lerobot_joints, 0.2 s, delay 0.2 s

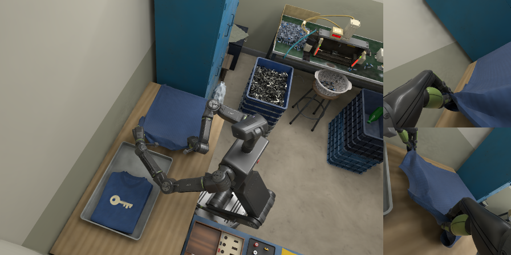R joints 93 -5 -100 112 -115 116 -34, 359 42 900, 8 -5 -100, 84 -54 9, 0, tips 15 41 125, 22 53 126, 3 47 125, -12 47 121, -28 49 109. L joints 57 32 -49 61 108 -30 -55, 705 157 904, 46 -41 -78, -58 53 -62, 0, tips 12 -43 124, 22 -49 125, 3 -52 126, -12 -47 122, -28 -48 109. Torso joints 370. Base. Camera -26 813 2490, 25 -48 -84, -81 -58 9
{"right_j1.pos": 92.6, "right_j2.pos": -4.5, "right_j3.pos": -100.0, "right_j4.pos": 111.7, "right_j5.pos": -114.5, "right_j6.pos": 115.5, "right_j7.pos": -34.4, "right_grip.pos": 0, "right_thumb_x.pos": 15.2, "right_thumb_y.pos": 41.3, "right_thumb_z.pos": 125.3, "right_index_x.pos": 21.7, "right_index_y.pos": 52.8, "right_index_z.pos": 126.4, "right_middle_x.pos": 3.1, "right_middle_y.pos": 47.3, "right_middle_z.pos": 125.5, "right_ring_x.pos": -12.2, "right_ring_y.pos": 47.1, "right_ring_z.pos": 121.1, "right_little_x.pos": -27.7, "right_little_y.pos": 48.6, "right_little_z.pos": 109.3, "left_j1.pos": 56.8, "left_j2.pos": 32.4, "left_j3.pos": -49.4, "left_j4.pos": 61.4, "left_j5.pos": 108.0, "left_j6.pos": -29.8, "left_j7.pos": -55.0, "left_grip.pos": 0, "left_thumb_x.pos": 12.0, "left_thumb_y.pos": -42.9, "left_thumb_z.pos": 124.4, "left_index_x.pos": 22.0, "left_index_y.pos": -49.0, "left_index_z.pos": 125.3, "left_middle_x.pos": 2.9, "left_middle_y.pos": -52.4, "left_middle_z.pos": 125.9, "left_ring_x.pos": -12.3, "left_ring_y.pos": -46.5, "left_ring_z.pos": 121.9, "left_little_x.pos": -27.8, "left_little_y.pos": -48.4, "left_little_z.pos": 108.9, "t1.pos": 369.8, "forward.pos": 0.0, "left.pos": 0.0, "turn_left.pos": 0.0}

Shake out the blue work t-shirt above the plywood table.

{"right_j1.pos": 106.5, "right_j2.pos": 1.1, "right_j3.pos": -98.7, "right_j4.pos": 116.5, "right_j5.pos": -102.9, "right_j6.pos": 110.3, "right_j7.pos": -36.0, "right_grip.pos": 0, "right_thumb_x.pos": 20.0, "right_thumb_y.pos": 76.9, "right_thumb_z.pos": 106.1, "right_index_x.pos": 18.2, "right_index_y.pos": 29.3, "right_index_z.pos": 115.9, "right_middle_x.pos": 4.7, "right_middle_y.pos": 38.4, "right_middle_z.pos": 120.5, "right_ring_x.pos": -12.2, "right_ring_y.pos": 47.2, "right_ring_z.pos": 121.2, "right_little_x.pos": -27.7, "right_little_y.pos": 48.6, "right_little_z.pos": 109.3, "left_j1.pos": 66.8, "left_j2.pos": 33.0, "left_j3.pos": -59.4, "left_j4.pos": 64.3, "left_j5.pos": 104.1, "left_j6.pos": -27.3, "left_j7.pos": -40.9, "left_grip.pos": 0, "left_thumb_x.pos": 19.5, "left_thumb_y.pos": -77.1, "left_thumb_z.pos": 106.6, "left_index_x.pos": 18.4, "left_index_y.pos": -29.2, "left_index_z.pos": 115.9, "left_middle_x.pos": 4.7, "left_middle_y.pos": -40.8, "left_middle_z.pos": 119.9, "left_ring_x.pos": -12.4, "left_ring_y.pos": -46.6, "left_ring_z.pos": 121.9, "left_little_x.pos": -27.7, "left_little_y.pos": -48.4, "left_little_z.pos": 108.9, "t1.pos": 367.5, "forward.pos": 0.0, "left.pos": -0.2, "turn_left.pos": 0.0}
